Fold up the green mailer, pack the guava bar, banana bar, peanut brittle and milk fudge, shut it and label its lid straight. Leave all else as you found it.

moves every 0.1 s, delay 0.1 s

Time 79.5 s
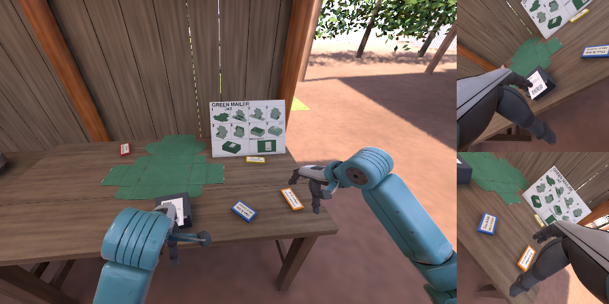C536 R559607341500600500469500595096t515488623i521606624m504606625e604597269 L466607306500600500531500405096t515512623i521394624m504394625e447611240 E482536

hold
E510504
E535513
E568525
E596535
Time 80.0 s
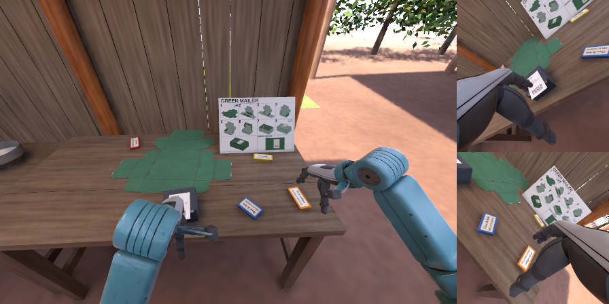C538 R568607336500600500477500597096t515488623i521606624m504606625e607596261 L473606309500600500523500403096t515512623i521394624m504394625e449610245 E487538

E610540
E605539
E582530
hold
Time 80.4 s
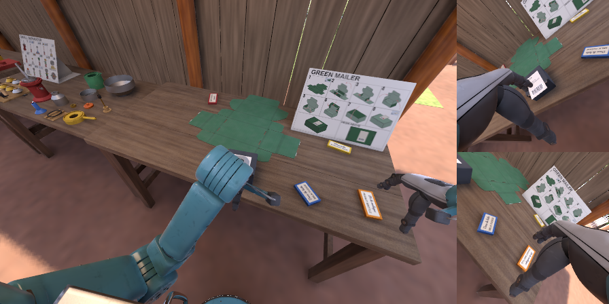C548 R609603297500600500522500597096t515488623i521606624m504606625e611593212 L512603315500600500477500403096t515512623i521394624m504394625e462607268 E513548

hold
hold
hold
hold
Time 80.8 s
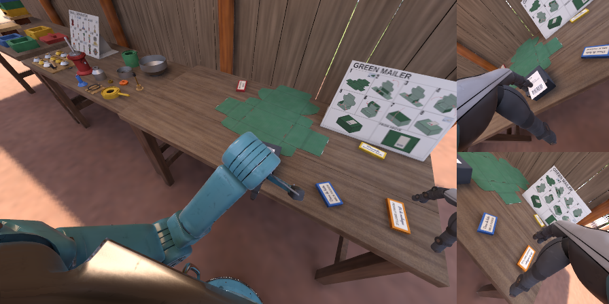C550 R616602285500600500533500594096t515488623i521606624m504606625e609592200 L521602314500600500466500406096t515512623i521394624m504394625e466606273 E520550

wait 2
B501501500
B505504498
B512510496
B520517493
B527524490
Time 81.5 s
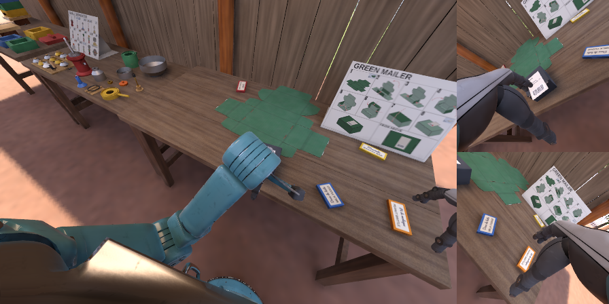C550 R616602285500600500534500594096t515488623i521606624m504606625e608592202 L521602314500600500466500406096t515512623i521394624m504394625e466606274 E520550

B533529488
B539533487
B543537485
B547540483
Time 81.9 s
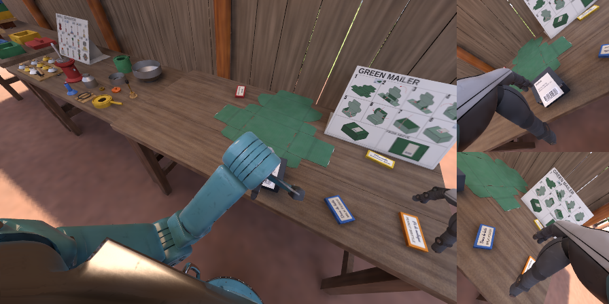C550 R616602285500600500533500594096t515488623i521606624m504606625e609592201 L521602314500600500466500406096t515512623i521394624m504394625e466606273 E520550

B549542483
B550542483
B550542482
B549541482
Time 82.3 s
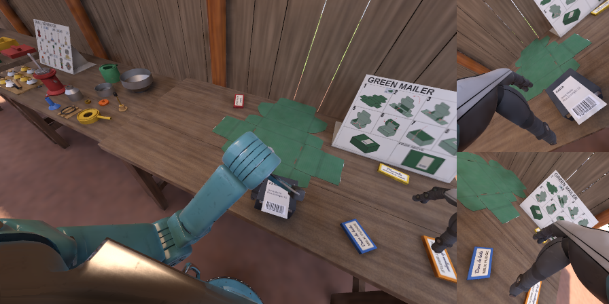C550 R616602285500600500533500594096t515488623i521606624m504606625e607592203 L521602314500600500466500406096t515512623i521394624m504394625e466606276 E520550

B546539484
B543537485
B538533486
B533528488
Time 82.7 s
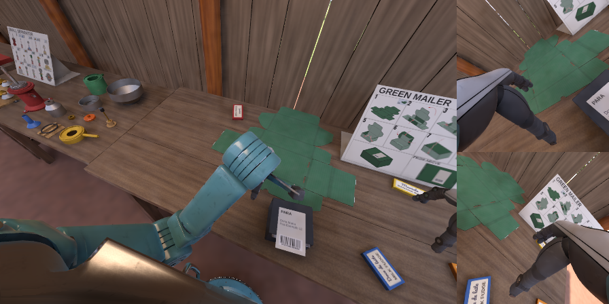C550 R616602285500600500534500594096t515488623i521606624m504606625e607592202 L521602314500600500466500406096t515512623i521394624m504394625e466606276 E520550

B526523491
B520517493
B512511496
B505504498
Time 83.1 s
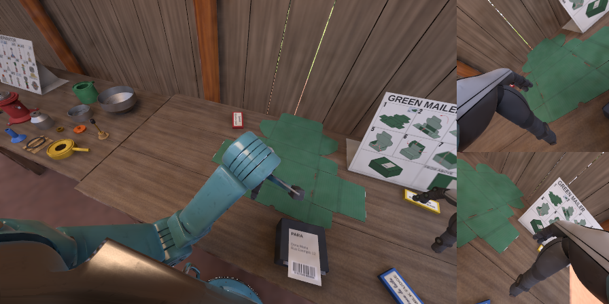C550 R616602284500600500534500594096t515488623i521606624m504606625e609592200 L522602314500600500466500406096t515512623i521394624m504394625e467606272 E520550

hold
hold
hold
hold
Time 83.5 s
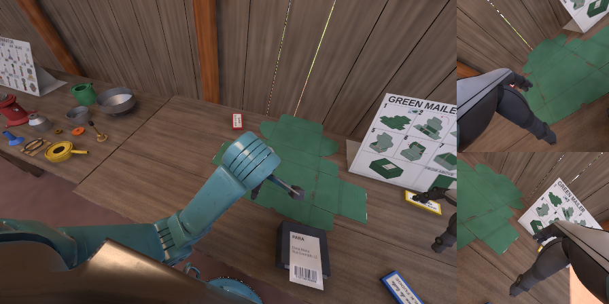C550 R616602285500600500534500594096t515488623i521606624m504606625e609592201 L521602314500600500466500406096t515512623i521394624m504394625e466606273 E520550

hold
hold
R500502500 L500502500
R500509500e506502496 L500509500e500509501
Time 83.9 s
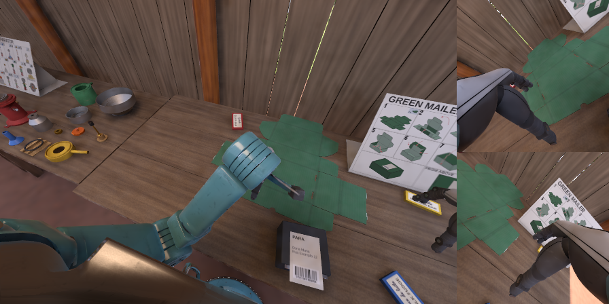C550 R616602285500600500534500594096t515488623i521606624m504606625e609592200 L521602314500600500466500406096t515512623i521394624m504394625e466606273 E520550

R500518500e511506494 L500518500e503519500
R500522501e512510494 L500522501e506524498
R500519501e511509495 L500518501e507522497
R500512499e509503495 L500511499e505515497
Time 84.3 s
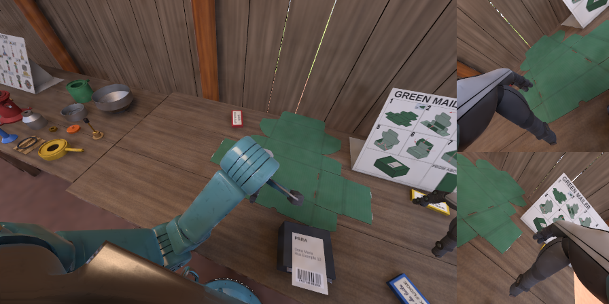C550 R615603282500600500533500594096t515488623i521606624m504606625e611587196 L520602311500600500466500406096t515512623i521394624m504394625e466605269 E520550

R500503499e507496496 Le503506498
hold
hold
hold
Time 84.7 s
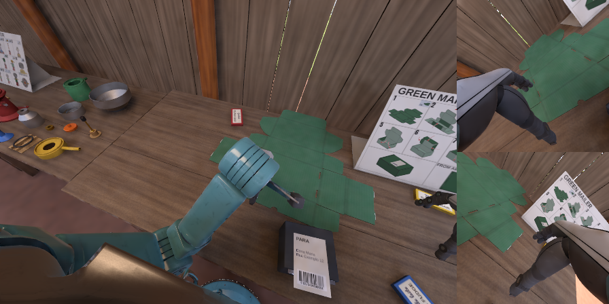C550 R615602281500600500534500594096t515488623i521606624m504606625e614585193 L520601310500600500466500406096t515512623i521394624m504394625e467607268 E520550

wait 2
Lt511493502i500495498m500498500
Lt543468499i502485493m500490498
Lt559437483i504470481m500476494
Lt545415463i505471479m500462483
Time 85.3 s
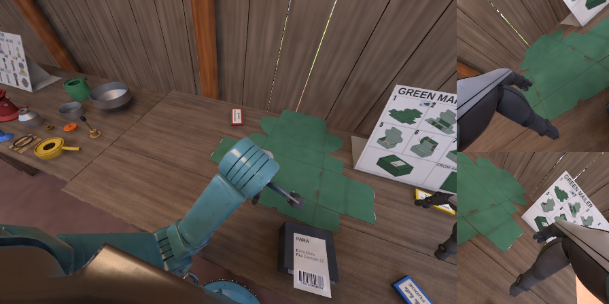C550 R615602281500600500534500594096t515488623i521606624m504606625e614585193 L520602310500600500466500406096t531504625i522389622m504391625e467607268 E520550

Lt501413453i504476479m500465480
Lt483443467i502489488m500483488
Lm500491491
Lt488492497
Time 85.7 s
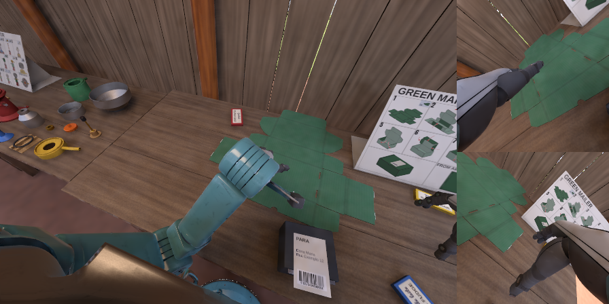C550 R615602281500600500534500594096t515488623i521606624m504606625e614585193 L520602310500600500466500406036t569405579i526359600m504350606e467607268 E520550

Lt493496498i500500499
Rt511507502i500505498m500502500
Rt543533499i502515493m500510498 Li500500499
Rt559563483i504530481m500524494 Li501496495
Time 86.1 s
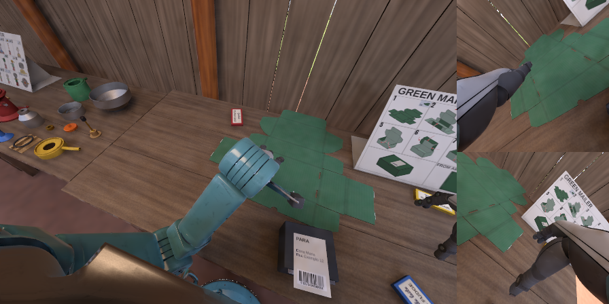C550 R615602281500600500534500594096t515488623i521606624m504606625e614585193 L520602310500600500466500406028t557397575i526360602m504347602e467607268 E520550

Rt545585463i505529479m500538483
Rt501586452i504524479m500534480
Rt483556467i502511488m500517488 Li500496495
Rt481527483m500509491
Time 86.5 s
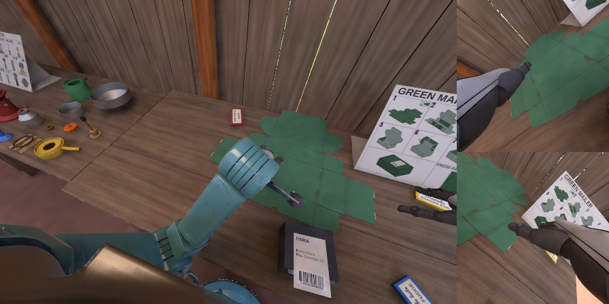C550 R615602281500600500534500594052t578574592i526638604m504644611e614585193 L520602310500600500466500406028t555396575i527360601m504346602e467607268 E520550

Rt489510493
Rt494505497i500500499
L501500502
Rt498501500i500500499 L502502509501500500500
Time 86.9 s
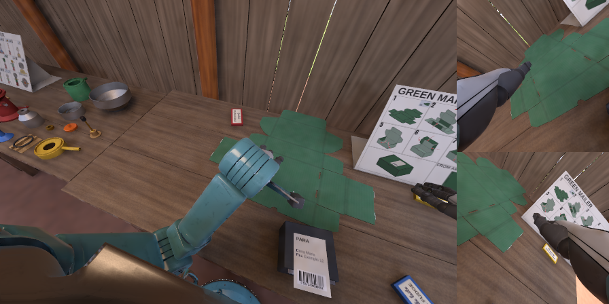C550 R615602281500600500534500594030t558602575i526641601m504653603e614585193 L520602310500600500466500406028t555396575i526359601m504346602e467607268 E520550

Ri501504495 L504505519503501501500
L506509530504502502500e499498508
L507513541505502502500e500497510
Ri500504495 L506516550505502502500e499496513
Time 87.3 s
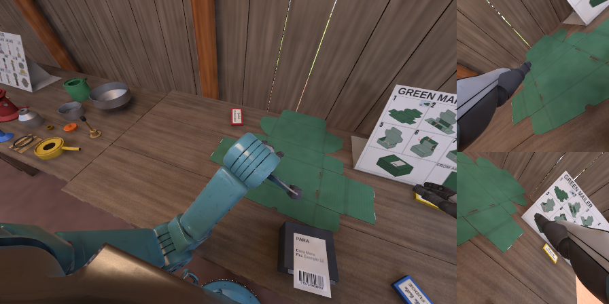C550 R615602281500600500534500594027t555604574i527639602m504653602e614585193 L522604318498600503465503406028t555396575i526359601m504346602e467606270 E520550

L504518559506502501500e498494516
L501521565507502500500e497493518
L496524568507502500500e496493519
L491525570507502499500e496492520
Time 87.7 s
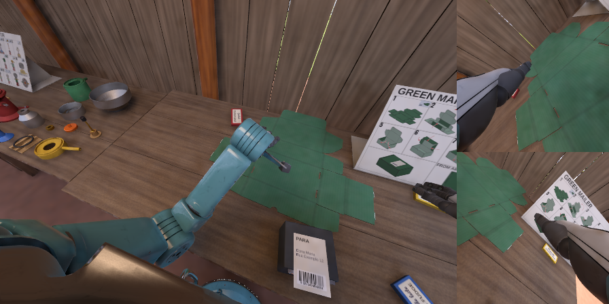C550 R615602281500600500534500594028t555604574i526640601m504653602e614585193 L524610339496599510463508408028t555396575i526359600m504346602e467603277 E520550

L487525569506501497500e496492520
L482525565506500495500e496491519
L479524559506500495500e495491517
L478522552506499494500e495491516
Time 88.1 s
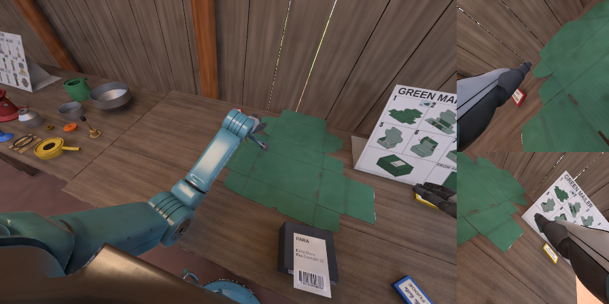C550 R614602281500600500534500594028t555604574i526641601m504653602e614585193 L520620368499598518461516409028t555396575i526359600m504346602e466599286 E520550

L478521544506498494500e496492514
L479518537506497494500e496493512
L482514529505497495500e497493510
L486511521504498496500e498495508
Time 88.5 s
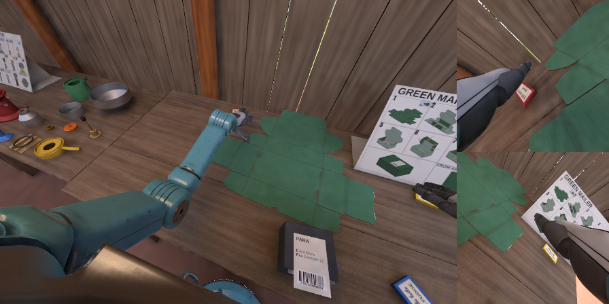C550 R615602281500600500534500594028t555604574i526641601m504653602e614585193 L510630390507596526465527410028t555396575i526359600m504346602e464595293 E520550

L490507514503498497500e498496506
L494504508e499498503
L497501503
hold
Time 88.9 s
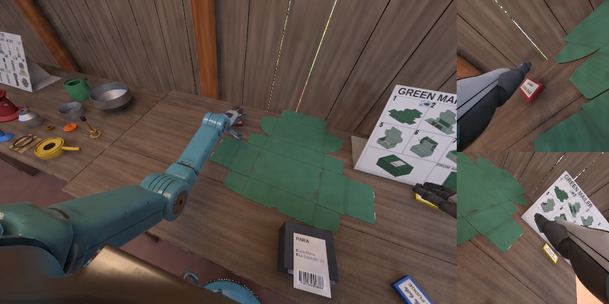C550 R615602281500600500534500594028t555604574i526641601m504653602e614585193 L506634397510595530469531410028t555396575i526359600m504346602e463593295 E520550

hold
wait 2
R490513516502490502500 L500506501
R481527531505479504500 L500511501
R477533538506476504500 L500514502e495498504
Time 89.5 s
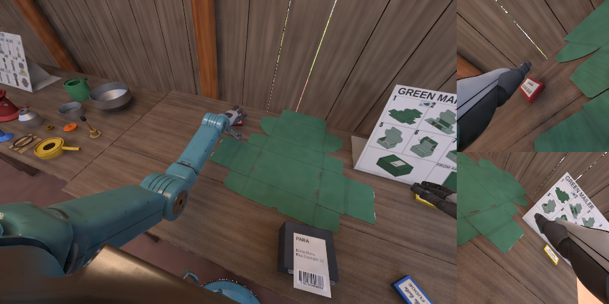C550 R614602282500600500532500595028t555604574i526641601m504653602e613586194 L505634397510595530469532410028t555396575i526359600m504346602e463593296 E520550

R476533538507477503500 L500513501e494498505
R475532538508477502500 L499511500
R475532538509478501500 L499510500
R475533538509479500500 L500509499
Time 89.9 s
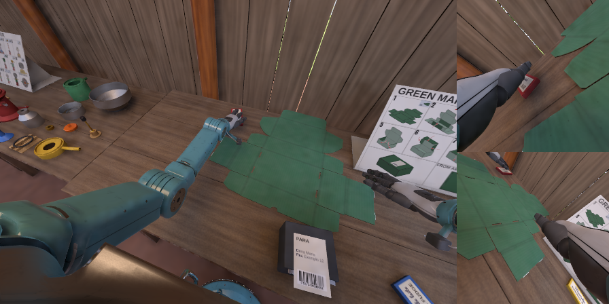C550 R603618300493599508494491599028t555604574i526641601m504653602e610591203 L505640398510595530469532410028t555396575i526359600m504346602e462593297 E520550

R474533538510480500500 L500508499
R473532538510481499500 L499508498
R475530535509483498500 L499508499
R484519522506490498500 L500506499
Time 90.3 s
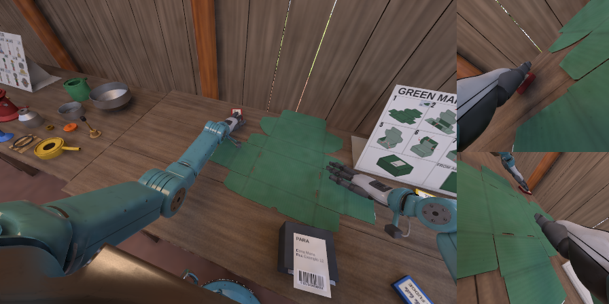C550 R592631316489598519466479592028t555604574i526641601m504653602e604596215 L505643397510595530469532410028t555396575i526359600m504346602e462593297 E520550

hold
Li501498497
hold
Li501498497
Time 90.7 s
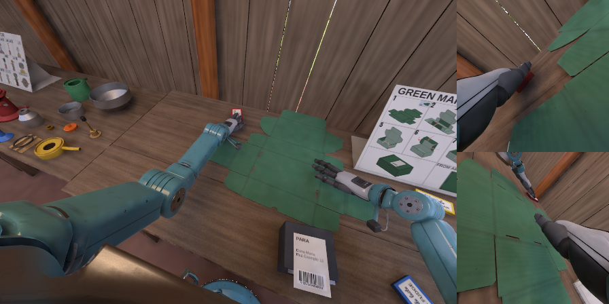C550 R588636322489597523457475587028t555604574i526641601m504653602e601597220 L505645397510595531469532411029t555396575i526358598m504346601e462593297 E520550

L500502500i501498497
L499504499i501498496
L496504498i501499496m501501501
L489504498499499500500i501499496
L481503498499498500500i500502499
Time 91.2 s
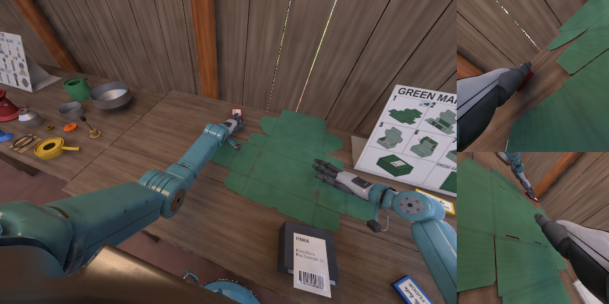C550 R588636322489597523458475587028t555604574i526641601m504653602e601597220 L505645397511595531469533411031t555396575i527356596m504345600e462593297 E520550

L476502498499497500500i500499496m499503503
L470501497499497500500i499500500m499504504
L463501497499496500500i500498498m498504505
L455500497500495500500i500500502m499501501e467510492
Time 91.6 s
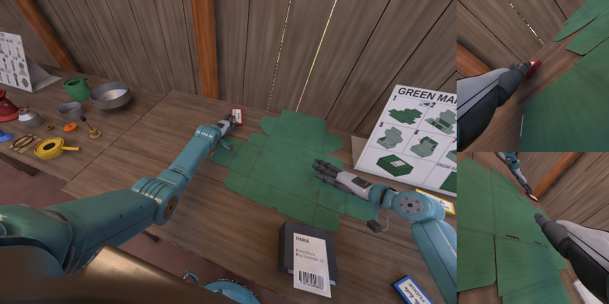C550 R588636322489597523458475587028t555604574i526641601m504653602e601597220 L497646396510595531471533410031t555396575i527356593m505345600e456597293 E520550

L449500496500494500500i500502504m500499499e459508492
L443500495500494500500e459507490
L438500495500493500500i500502503e462506488
L435499495500493500500i500500501
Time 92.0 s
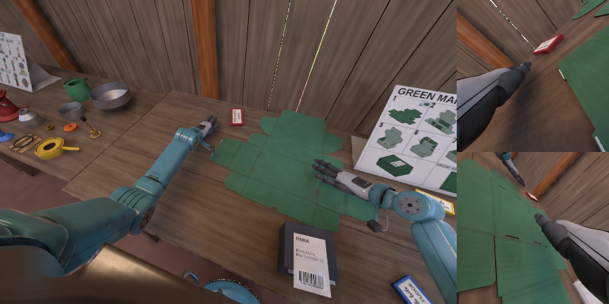C550 R588636322489597523458475587028t555604574i526641601m504653602e601597220 L474646394507595531479532408029t555396575i527357596m504347602e441601289 E520550

L434500495500493500500
L436500496500493500500
L441500496500493500500
L447500497500494500500
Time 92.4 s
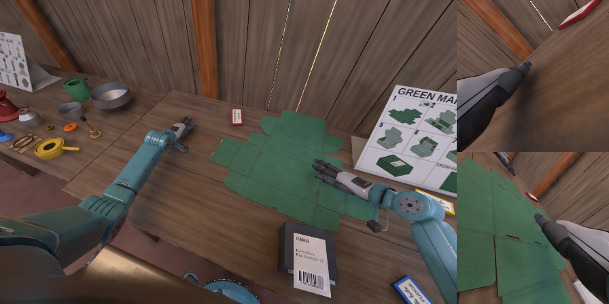C550 R588636322489597523458475587028t555604574i526641601m504653602e601597220 L446646392504595532489532406029t555396575i527357597m504347602e425602284 E520550

L453500497500495501500
L460500497499496501500
L468500498499496500500
L475500499500497500500
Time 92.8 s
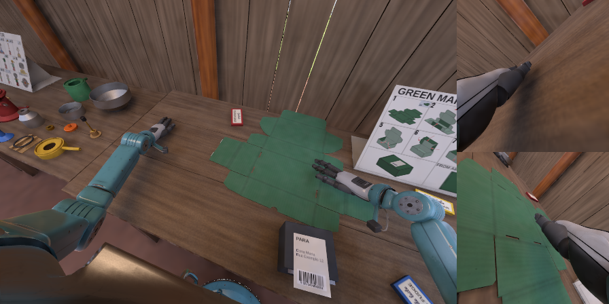C550 R588636322489597523458475587028t555604574i526641601m504653602e601597220 L428646390501595532495532405029t555396575i527357597m504347602e415599281 E520550

L480501499500498500500
L485500499500498500500
hold
hold
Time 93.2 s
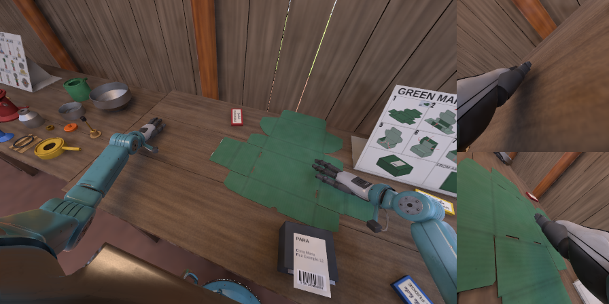C550 R588636322489597523458475587028t555604574i526641601m504653602e601597220 L417646390500595532500532405029t555396575i527357597m504347602e411598280 E520550

hold
hold
hold
L500491500
L502480502498500499500
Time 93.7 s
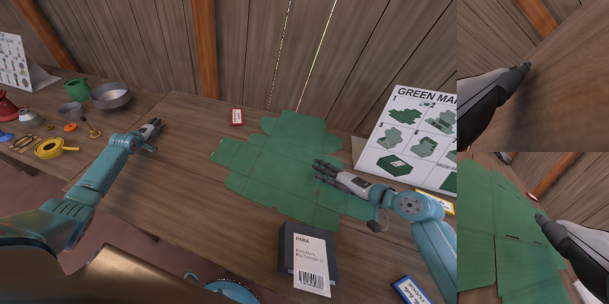C550 R588636322489597523458475587028t555604574i526641601m504653602e601597220 L417646390500595532500532405029t555396575i527357597m504347602e411598280 E520550

L509469513489500493500
L518463525480499486500
L525460530477491489500
L530460529478482497500
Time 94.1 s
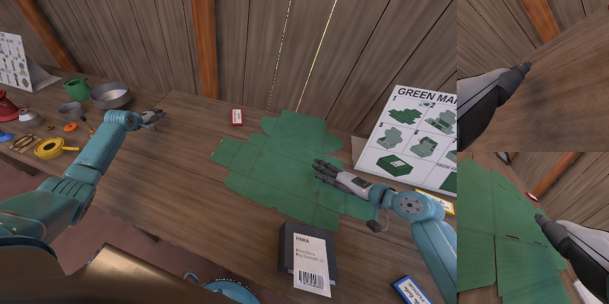C550 R588636322489597523458475587028t555604574i526641601m504653602e601597220 L422633396512598513505513401029t555396575i527357597m504347602e410591290 E520550

L533460527486475506500
L532462525495473512500
L520475516501482510500
L507489506
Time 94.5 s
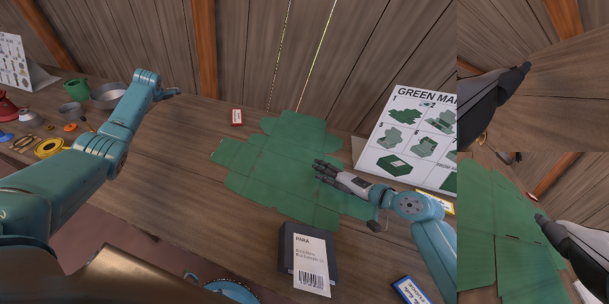C550 R588636322489597523458475587028t555604574i526641601m504653602e601597220 L433619405504600498535497406029t555396575i527357597m505347602e428577311 E520550

R499500500
L500501500500500500500
hold
hold
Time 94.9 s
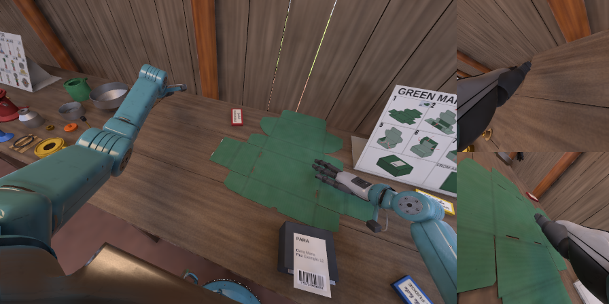C550 R588636322489597523458475587028t555604574i526641601m504653602e601597220 L435616407500600500541500409029t555396575i527357597m505347602e431576313 E520550

Lt504502500
Lt524521509i498504504m500503503
Lt530553525i496508507m500509505
Lt509586538i495512509m500514505
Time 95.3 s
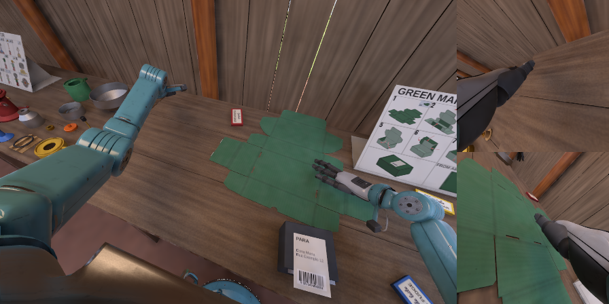C550 R588636322489597523458475587028t555604574i526641601m504653602e601597220 L435616407500600500541500409037t569406579i526359599m505349604e431576313 E520550

Lt466602532i496510506m500518503
Lt432591509
Lt444554497
Lt468527489m500502499
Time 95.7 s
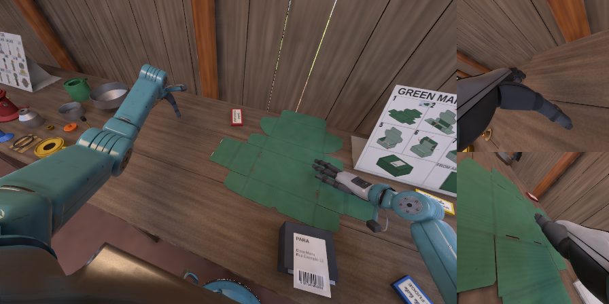C550 R588636322489597523458475587028t555604574i526641601m504653602e601597220 L435616407500600500541500409096t535519616i521370607m505368609e431576313 E520550

Lt491511492
Lt500506494
Lt496502497 B500500499
Lt498501499 B500501490
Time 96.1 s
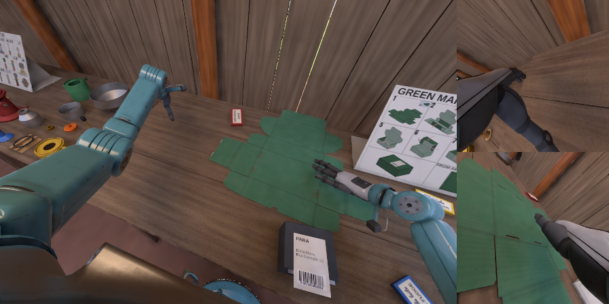C550 R588636322489597523458475587028t555604574i526641601m504653602e601597220 L435616407500600500541500409096t518536607i521371607m505370608e431576313 E520550

B500504476
B500508460
B501510447
B501511438
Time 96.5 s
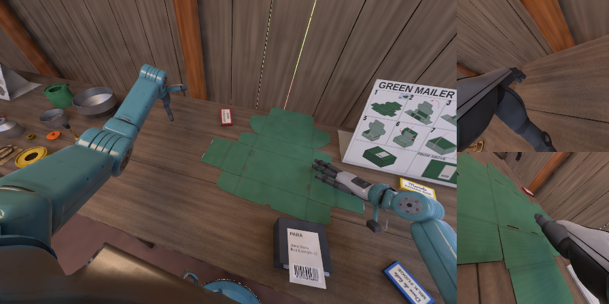C550 R588636322489597523458475587028t555604574i526641601m504653602e602597222 L435616407500600500541500409096t516536606i521371607m505370608e430576311 E520550

B501512434
B501512434
B501512437
B501510444
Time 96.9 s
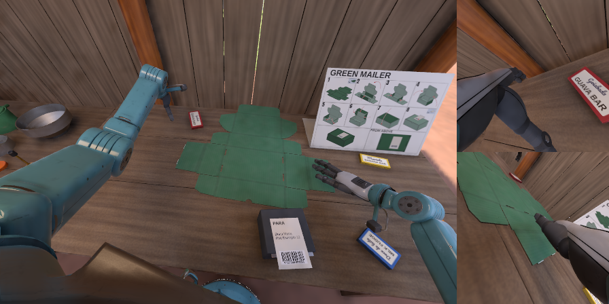C550 R588636322489597523458475587028t555604574i526641601m504653602e602597222 L435616407500600500541500409096t516536606i521371607m505370608e429576311 E520550

B501508456
B500505470
B500502485
hold
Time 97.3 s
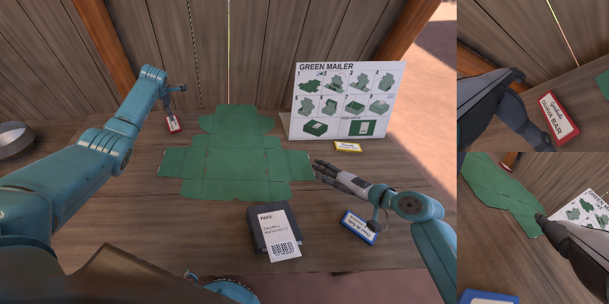C550 R588636322489597523458475587028t555604574i526641601m504653602e601597220 L435616407500600500541500409096t516536606i521371607m505370608e431576312 E520550

hold
hold
hold
hold
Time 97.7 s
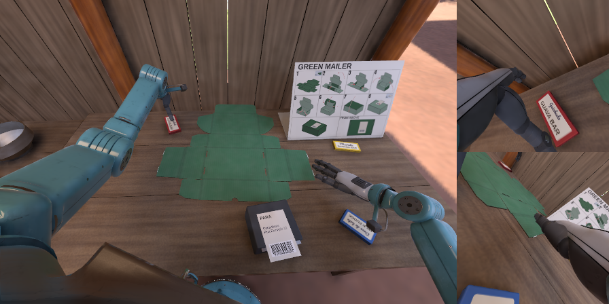C550 R588636322489597523458475587028t555604574i526641601m504653602e601597220 L435616407500600500541500409096t516536606i521371607m505370608e431576313 E520550

L499512500t500496504i500504504m499504504
L498524500t500494504i500504503m500503502
L498530500500501500500t500498501i500501502m500502502
L498529501t500495503i500503502m500502501
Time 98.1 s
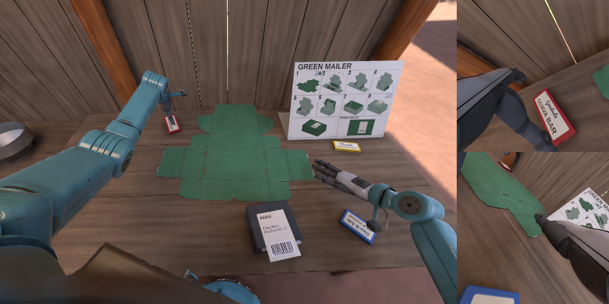C550 R588636322489597523458475587028t555604574i526641601m504653602e601597220 L435623407500600500541500409096t516533610i521374610m504372610e432577312 E520550

L499529501t500486508i500510505m500506502
L499527500t499500500i500502501m500501500
L500517500t500493504i500506504m500503502
L500506500t500508496i500495498m500497501
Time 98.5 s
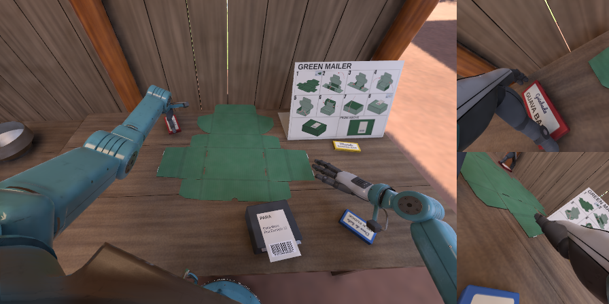C550 R588636322489597523458475587028t555604574i526641601m504653602e601597220 L434634407500600500540500408096t515527613i521379613m504376611e434577312 E520550

Li500496498m500498500
Lt500507496
Lt500503498
Lt500495504i500506505m500506505
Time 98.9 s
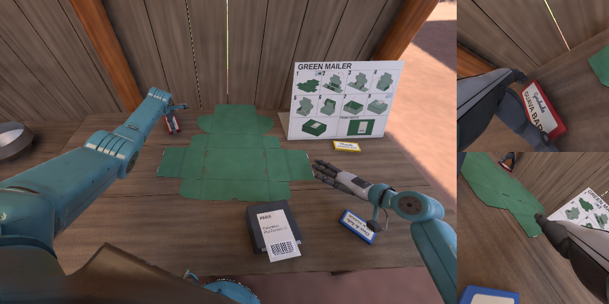C550 R588636322489597523458475587028t555604574i526641601m504653602e601597220 L434635407500600500540500408096t515532610i521375611m504374612e434577312 E520550

Lt500490507i500512509m500512509
Lt500488508i500512509m500512509
Li500512508m500512508
Lt500501501i500507504m500505504
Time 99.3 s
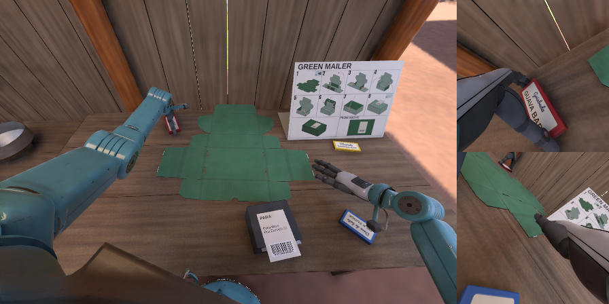C550 R588636322489597523458475587028t555604574i526641601m504653602e601597220 L434635407500600500540500408096t515523617i521386620m504385620e434577312 E520550

Lt500509494i500503501m500505503
Lt500504496i500507502m500500499
Lt500499499i500506502m500501499
hold
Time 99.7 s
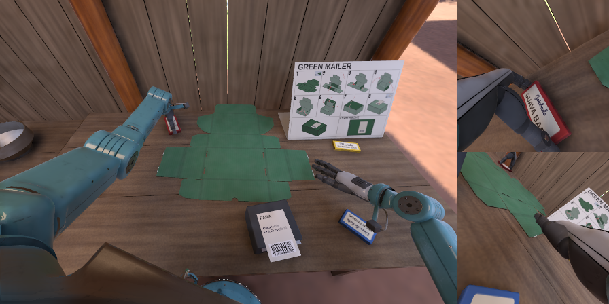C550 R588636322489597523458475587028t555604574i526641601m504653602e601597220 L434634407500600501540501408096t515529613i521393624m504389623e434577312 E520550

Lt500495503i500503501m500502501
L500497499
L500488499
L500479500t499499500i500504501
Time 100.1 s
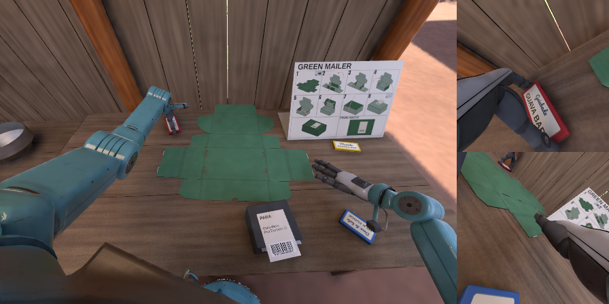C550 R588636322489597523458475587028t555604574i526641601m504653602e601597220 L434633407500600500540500408096t515525616i521394624m504391623e434577312 E520550

L501476500t500495502i500501500m500503501
L501481500t500494503m500504501
Lt500501500i501491497m500499500
Lt500498502m500498500
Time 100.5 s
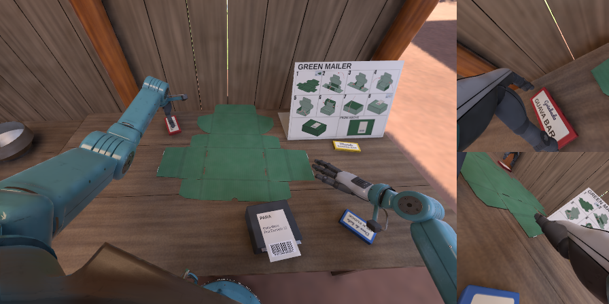C550 R588636322489597523458475587028t555604574i526641601m504653602e601597220 L434625407500600500540500408096t515520618i521401626m504394624e432577312 E520550

Lt500494504i500492497
Lt500499500i500499499m500501500
Lt500498500i500503501m500503501
Lt500503498i500496498m499500500
